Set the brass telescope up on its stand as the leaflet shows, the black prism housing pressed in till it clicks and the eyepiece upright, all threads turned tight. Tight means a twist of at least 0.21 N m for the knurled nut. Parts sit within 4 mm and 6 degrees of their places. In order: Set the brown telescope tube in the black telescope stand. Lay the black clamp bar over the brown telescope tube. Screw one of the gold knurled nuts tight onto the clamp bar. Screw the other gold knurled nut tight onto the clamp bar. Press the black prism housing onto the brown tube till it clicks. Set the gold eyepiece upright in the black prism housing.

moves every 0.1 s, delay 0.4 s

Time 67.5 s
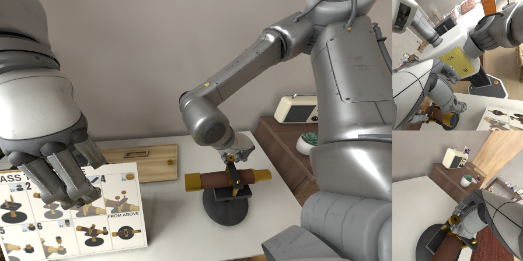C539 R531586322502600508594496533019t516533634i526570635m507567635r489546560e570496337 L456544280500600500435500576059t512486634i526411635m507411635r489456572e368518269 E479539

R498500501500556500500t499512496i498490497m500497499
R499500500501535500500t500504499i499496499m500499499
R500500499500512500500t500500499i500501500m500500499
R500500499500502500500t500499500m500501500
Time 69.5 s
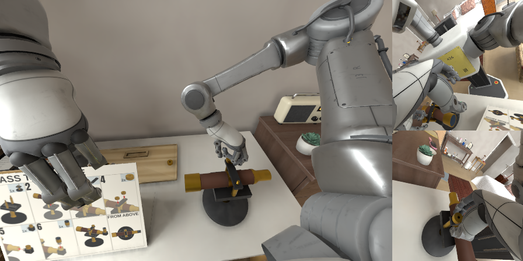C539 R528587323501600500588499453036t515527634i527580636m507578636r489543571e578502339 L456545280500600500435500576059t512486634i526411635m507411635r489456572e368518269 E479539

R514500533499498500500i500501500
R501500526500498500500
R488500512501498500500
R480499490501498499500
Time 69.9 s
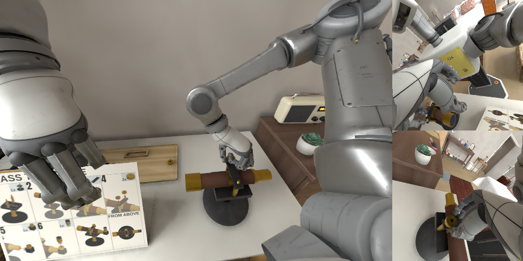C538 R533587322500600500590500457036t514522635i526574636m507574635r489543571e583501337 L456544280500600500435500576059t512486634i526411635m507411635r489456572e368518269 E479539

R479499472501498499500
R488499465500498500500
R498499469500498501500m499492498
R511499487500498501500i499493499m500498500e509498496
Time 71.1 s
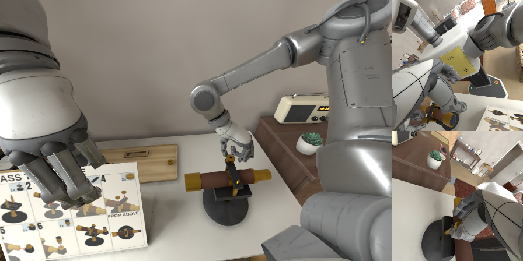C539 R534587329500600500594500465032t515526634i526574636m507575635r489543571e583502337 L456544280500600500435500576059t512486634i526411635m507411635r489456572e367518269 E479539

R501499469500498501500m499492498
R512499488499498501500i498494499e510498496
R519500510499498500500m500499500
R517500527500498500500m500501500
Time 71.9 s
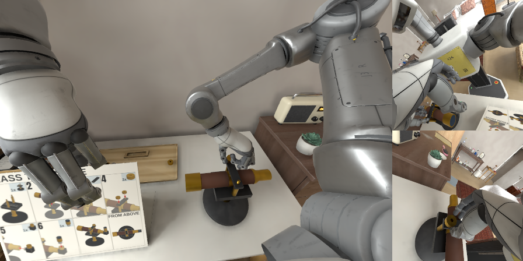C538 R533587321500600500596500471034t514524634i525574636m507574635r489543571e579500338 L456544280500600500435500576059t512486634i526411635m507411635r489456572e368518269 E479539

R484499469501498499500e474493504
R493499464501498500500m499496500
R503499469500498501500m499493499
R513499489499498501500
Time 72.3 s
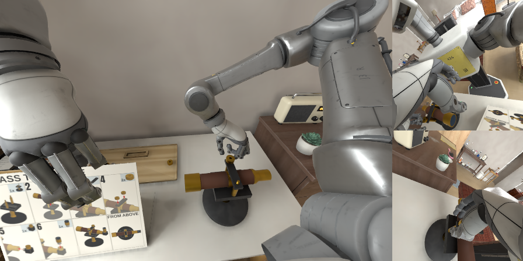C539 R529588327501600500597499475034t515527634i525574636m507578636r489543571e577502339 L456544280500600500435500576059t512486634i526411635m507411635r489456572e368518269 E479539

R518499512499498500500
R515500529500498500500m500501500
R506500535500498500500
R494500526500498500500e496501502
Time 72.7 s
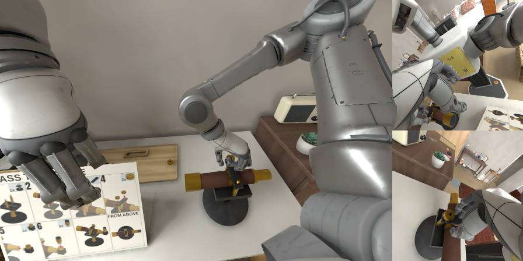C538 R530587317501600501598500478031t515527634i525574636m506574635r489543571e576500339 L456544280500600500435500576059t512486634i526411635m507411635r489456572e368517269 E479539

R485499508501498500500
R483499485501498500500
R487499468501498500500
R496499464500498500500m500496499
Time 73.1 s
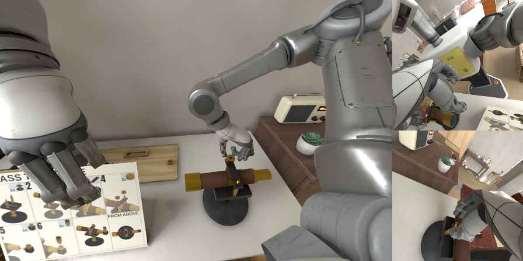C539 R532587329500600499598500481032t515526634i525574636m507575635r489543571e580502338 L456544280500600500435500576059t512486634i526411635m507411635r489456572e367518269 E479539

R504499468500498500500i500498499m500492498
R505500480i499494499m500497500
Rm500499500
Rm500501500
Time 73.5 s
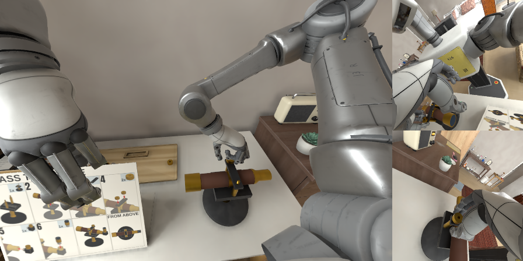C539 R528587320501600501599499484036t515527634i526580636m507577635r489543571e572500339 L456544280500600500435500576059t512486634i526411635m507411635r489456572e368517269 E479539

R501499500m500501500
hold
hold
R509499508500499501500i500501500
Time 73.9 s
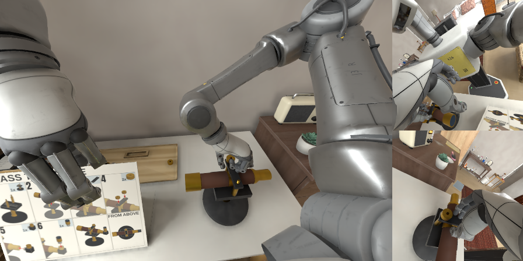C539 R529588315501600501599499485031t515527634i526574635m507574635r489543571e572500340 L456544280500600500435500576059t512486634i526411635m507411635r489456572e368518269 E479539

R516499519499498501500e526502494
R512499529499498501500
R503499534500498500500
R492500525501498499500
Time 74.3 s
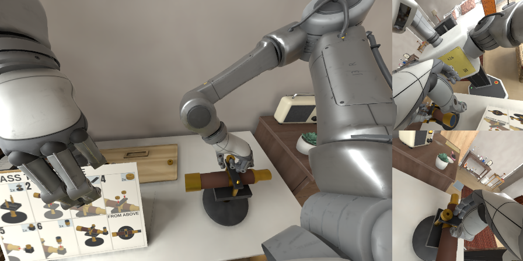C539 R531587317500600500599500486031t515527634i525574635m507575635r489543571e575500339 L456544280500600500435500576059t512486634i526411635m507411635r489456572e368518269 E479539

R484500508501498500500t501504500
R483499484501497500500t500501500
R489499467
R500499463501498500500e486494500
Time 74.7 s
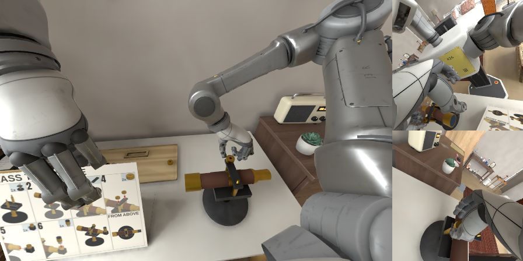C539 R532588329500600499599500489033t515526634i526575635m507575635r489543571e580502338 L456545280500600500435500576059t512486634i526411635m507411635r489456572e367518269 E479539

R508499470500498501500m499492498e498495497
R514499491499498500500i499493499m500498500
R516499514499498500500i500498500
R510500531500498500500m500501500
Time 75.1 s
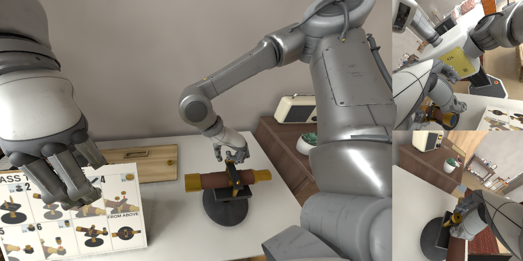C539 R528587319500600500600500493035t515527634i527580636m507576636r489543571e572500339 L456544280500600500435500576059t512486634i526411635m507411635r489456572e368517269 E479539

R501500536500498500500
R490501525500498500500
R484500505501498500500e481498505
R485499482501498500500e476494504
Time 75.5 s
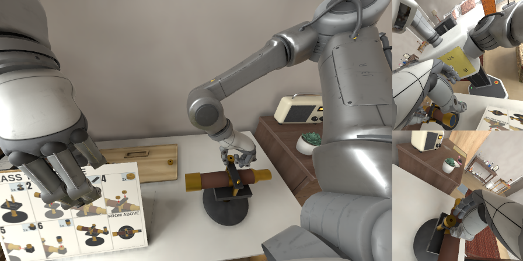C538 R533587323499600500600501496037t514522635i526574635m507574635r489543571e580501338 L456544280500600500435500576059t512486634i526411635m507411635r489456572e368518269 E479539

R491498466501498500500e477494502
R502499463500498500500
R511500471500498500500m499492499
R515499493499498500500i498493499m500498500
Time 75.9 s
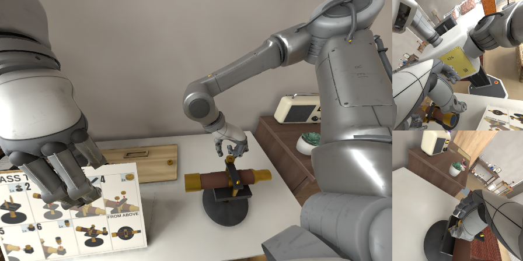C539 R528588326500600500600500499034t515527634i526574635m508579636r489543571e575500339 L456545280500600500435500576059t512486634i526411635m507411635r489456572e368518269 E479539

R515499515499498500500i499498500
R507500531499498500500i500500499m500501500
R497501535500498500500i500501500e507504500
R488500524501498500500
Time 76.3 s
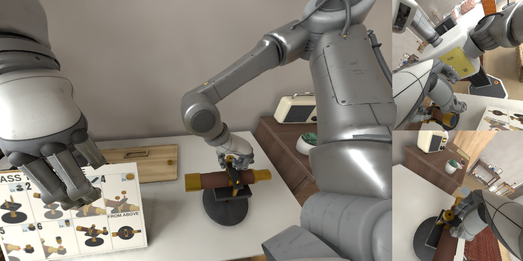C538 R532587317500600500600500502031t515527634i526574636m507574635r489543571e575499339 L456544280500600500435500576059t512486634i526411635m507411635r489456572e368518269 E479539

R483499505501498500500
R486499481501498500500
R494499465501497500500
R506499464
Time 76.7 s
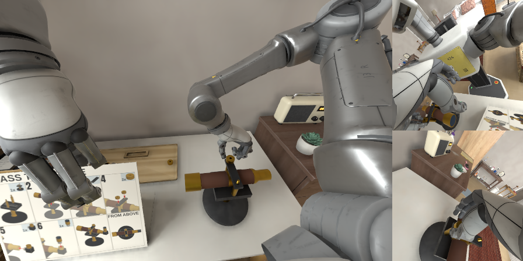C539 R532587328500600499600500505033t514525634i525574635m507575635r489543571e579501338 L456544280500600500435500576059t512486634i526411635m507411635r489456572e368518269 E479539

R513500472499498500500m499492498
R515500494499498500500i499493499m500498500e515499496
R513500516500498500500i500498500
R504499531500498500500
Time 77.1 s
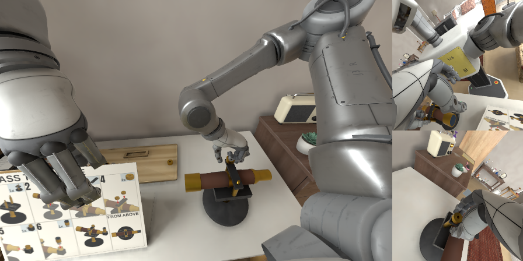C539 R528587320500600500600500509037t515527634i527581636m507578636r489543571e572500339 L456544280500600500435500576059t512486634i526411635m507411635r489456572e368517269 E479539

R494500535500498500500i500501500
R487500523500498500500
R483500503500498500500
R488499480501498500500
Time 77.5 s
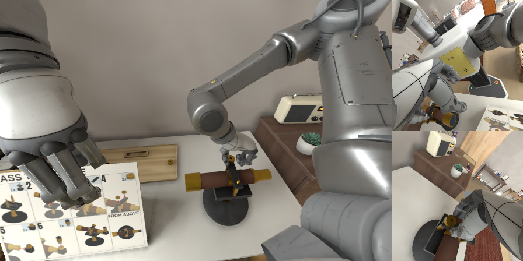C538 R533587323500600500599500512036t514522635i525574636m507574636r489543571e578500338 L456544280500600500435500576059t512486634i526411635m507411635r489456572e368518269 E479539

R497499465501498500500e481493501
R508499464500498501500
R515499473500498501500m499493498
R516499495500498500500i499493499
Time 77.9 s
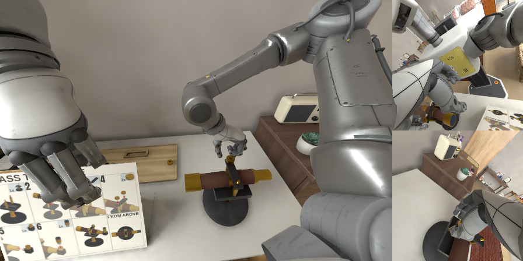C539 R528588326500600500599500515034t515527634i525575635m508579637r489543571e574500339 L456544280500600500435500576059t512486634i526411635m507411635r489456572e368517269 E479539

R512500518499498500500i500498500
R501500532499498500500m500501500
R491500534500498500500e500503501
R484500521501498499500
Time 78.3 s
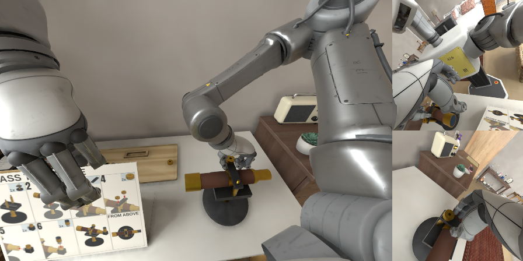C538 R533587317500600501598500519032t515527634i525575635m507574635r489543571e575499339 L456544280500600500435500576059t512486634i526411635m507411635r489456572e368518269 E479539

R483500501501498500500
R490499479501498500500
R500499466500498500500
R511499465500498500500m499495499
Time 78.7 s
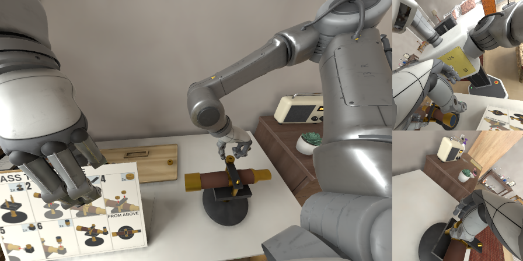C539 R530588329500600499598500521033t515526634i526574636m507575635r489543571e577500338 L456544280500600500435500576059t512486634i526411635m507411635r489456572e368518269 E479539

R517499474500498500500m499492498
R516499496499498500500i498493499m500498500
R510500518499498500500i500499499e524503495
R499500532500498500500e515503498
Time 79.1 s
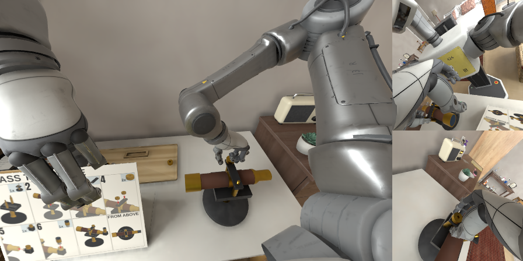C539 R530588319500600500597500525035t515527634i527580636m507576636r489543571e571499339 L456544280500600500435500576059t512486634i526411635m507411635r489456572e368517269 E479539

R488500533500498500500i500501500e501503502
R482500520501498500500
R483500501501498500500
R491499479501498500500
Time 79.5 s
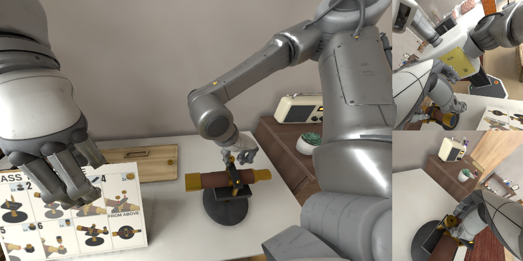C538 R533588324500600499596500528037t514522635i526574635m507574636r489543571e578500338 L456544280500600500435500576059t512486634i526411635m507411635r489456572e368518269 E479539

R503499465500498500500
R515500462499498500500m498496499
R522501466m493487498
R517503476498501501500m490477497
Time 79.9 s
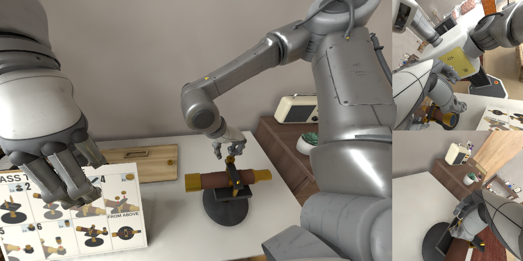C539 R527588326500600501595500531034t515527634i525575635m509578636r489543571e573499339 L456544280500600500435500576059t512486634i526411635m507411635r489456572e368517269 E479539

Ri498493499m490470495
Ri498491499m492465493
Ri497489498m492461491
Ri497488498m493458489
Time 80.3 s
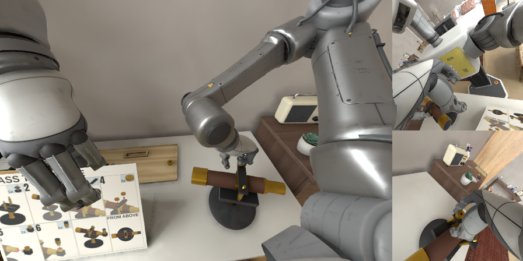C539 R534587316501600502593498535046t515527634i527581636m514597638r489543571e573498337 L456544279499600500435500576059t512486634i526411635m507411635r489456572e367517268 E479539

Ri497488498m494455487
Ri497489498m495454485
Ri498493499m497454484
Rm501457483
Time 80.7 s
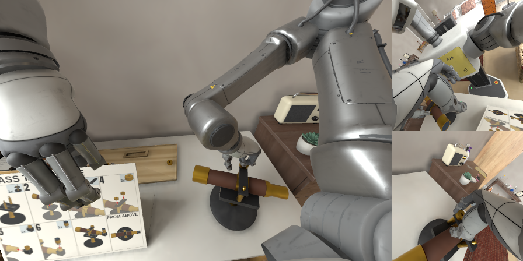C539 R534587316502600502593497536044t515527634i527579636m510594638r489543571e573498337 L456544279500600499435500576059t512486634i526411635m507411635r489456572e367517268 E479539

Ri498501501
Ri498503502
Ri498501501
Rm507480490
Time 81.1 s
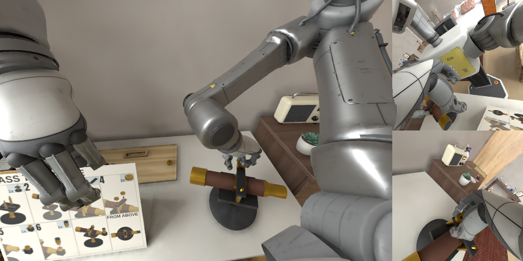C539 R534586316502600502594498535031t515527634i525567633m498580636r489543571e573498337 L456544279500600500435500576059t512486634i526411635m507411635r489456572e367517268 E479539

Rm507481491
Ri496491498m506482492
Ri498491498m500485493
Ri499493498m499483492
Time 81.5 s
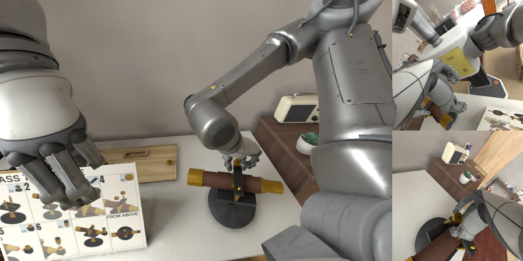C539 R534587316501600501594499535030t515527634i527579637m500568632r489543571e573498338 L456544280500600500435500576059t512486634i526411635m507411635r489456572e367517268 E479539

Ri501499500m501514507
Ri501503501m501521510
Ri502504501m501520508
Ri502505501m500510503
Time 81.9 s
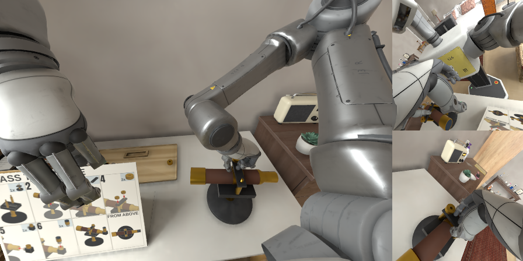C538 R533588315500600500594500534018t515527634i523570635m506552625r489543571e573499339 L456544280500600500435500576059t512486634i526411635m507411635r489456572e368518269 E479539

Ri503504500
Ri502504500
Ri502504500
R503500498t499496500i502508500m500504500e502498499
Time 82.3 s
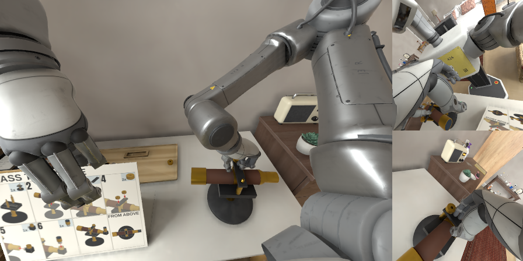C538 R533588315500600500594500533030t515527634i524572635m507573635r489543571e573499339 L456544280500600500435500576059t512486634i526411635m507411635r489456572e368518269 E479539

R507499497i502509501e506498497
R511499499i501509501e513500496
R514500502i500504501e519503496
R511500508i499498500e519504496
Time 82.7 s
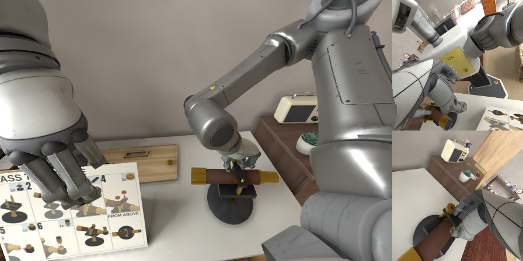C539 R534588315500600500594500533032t515526634i526575635m507575635r489543571e574498338 L456544280500600500435500576059t512486634i526411635m507411635r489456572e368518269 E479539

R506500512i499496500e515504497
R500499514e509503499
R496499514
R496500512
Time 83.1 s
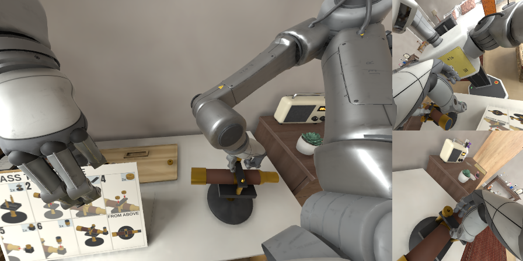C539 R538588316500600500594500533041t514523634i527582636m507578635r489543571e580499336 L456544280500600500435500576059t512486634i526411635m507411635r489456572e368518269 E479539

R497500508t500501500i499497500m500499500
Rt501505500i499494499m500496500
R499500500i500494499
R500500499500499500500t501505500i500494500m500496500
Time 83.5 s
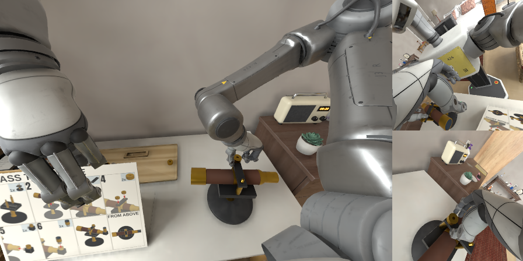C539 R538588323500600500594500533040t514523634i526579636m507578635r489543571e583500336 L456544280500600500435500576059t512486634i526411635m507411635r489456572e368518269 E479539

Rt501504500m500496500
R500499499500500500500t501504500i500496500m500496500
Rt501504500i500500499m500496500
Rt501504500m500496500
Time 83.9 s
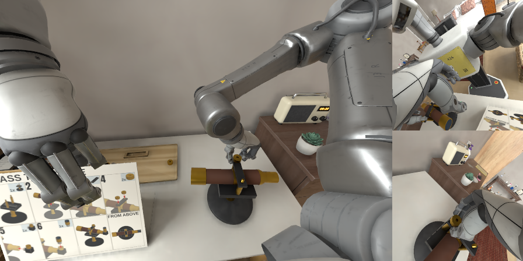C539 R537588324500600500594500534030t515527634i526573635m507574635r489543571e583500336 L456544280500600500435500576059t512486634i526411635m507411635r489456572e368518269 E479539

Rt500500499i500499500m499500500
Rt501508498i499494500m499497499r500500499
R500499499500502500500t501516495i499490498m499493497r500500497
R500500499500515500500t502520494i498489497m500491496
R500500499500530500500t501515495i499491497m500494497r500500497
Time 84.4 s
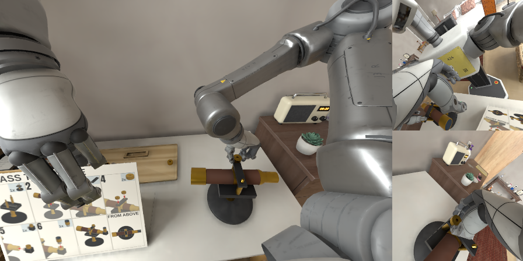C539 R537588324500600500594500534024t515531634i526572635m507570636r489543571e583500336 L456544280500600500435500576059t512486634i526411635m507411635r489456572e368518269 E479539

R500499500500539500500t501516495i499491497m500494498r500500497e503506502
R500499500500540500500t501518495i498489497m500493498r500500497
R500499499500536500500t501521494i498489497m500492497r500500497
R500499499500530500500t502523492i498487496m500490496r500501497
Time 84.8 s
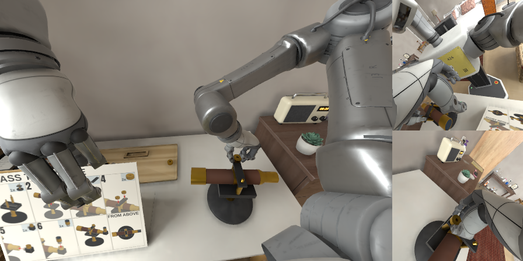C539 R537588324500600500599500512021t516533634i526570635m506568634r489543568e583502337 L456544280500600500435500576059t512486634i526411635m507411635r489456572e368518269 E479539

R500500500500518500500t501523492m500491496r500501497
Rt501522492r500501497
Rt501522492
Rt501522492r500501498
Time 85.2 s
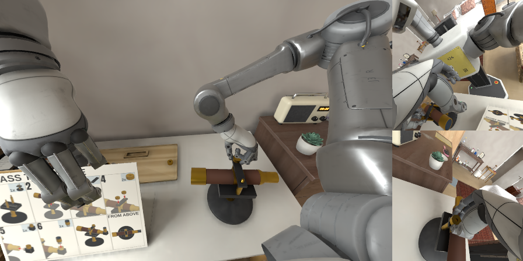C539 R537588324500600500594500465020t516533634i526570635m507568635r489543565e586504337 L456544280500600500435500576059t512486634i526411635m507411635r489456572e368518269 E479539

R501499500500502500500t501522493
R501499500501518500500t501522493r500502499e507501497
R500500500501534500500t501522492
R500499500500528500500t501522492
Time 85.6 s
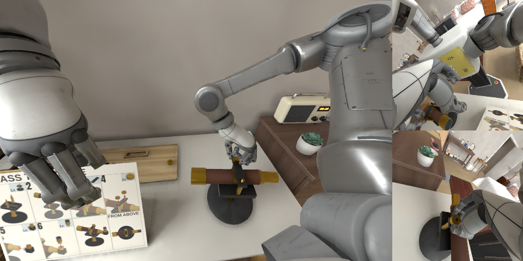C539 R537588324500600499590499456020t516533634i527570635m507568634r489545561e587505337 L456544280500600500435500576059t512486634i526411635m507411635r489456572e368518269 E479539

R501499500t501522493i497487496
Rt501522492
Rt501522492
R501500500500503501500t501522493
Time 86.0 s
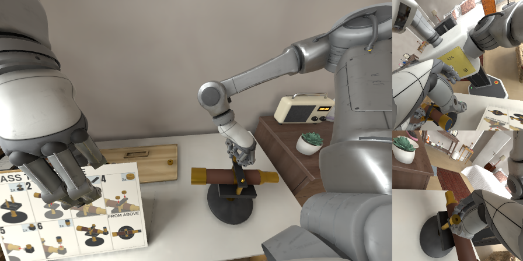C539 R537588324501600500572499431020t516533634i527569635m507568634r489547560e591506336 L456544280500600500435500576059t512486634i526411635m507411635r489456572e368518269 E479539

R501500500500518501500t501522493
R501499500501534500500t501522493e521504490
R501500500501528500500t501522492m499491497
R502500500500512500500t501523492
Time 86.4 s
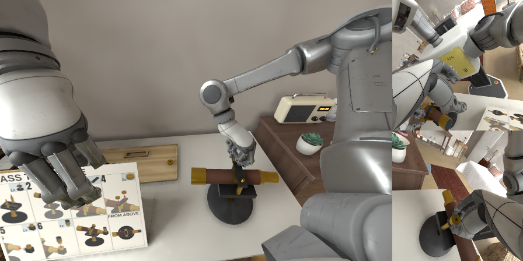C539 R537588324500600499568499427020t516533634i527569635m507568634r489547560e593506335 L456544280500600500435500576059t512486634i526411635m507411635r489456572e368518269 E479539

Rt502523492
Rt502523492
R501500499500503500500t502523492
R501500499500520500500t501523492
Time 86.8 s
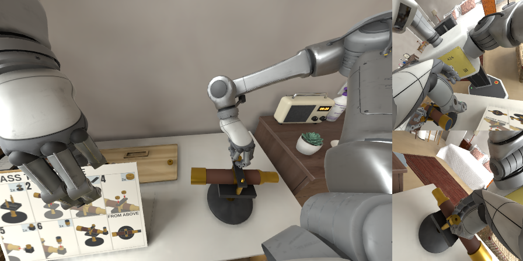C539 R536588324500600500541500409021t516532634i527569635m506569635r489547560e599508332 L456544280500600500435500576059t512486634i526411635m507411635r489456572e368518269 E479539

R501500500500537500500t501523492
R500500499501531501500t501523492
R499499499501514501500t501522493
Rt501522493i497490497m500489496
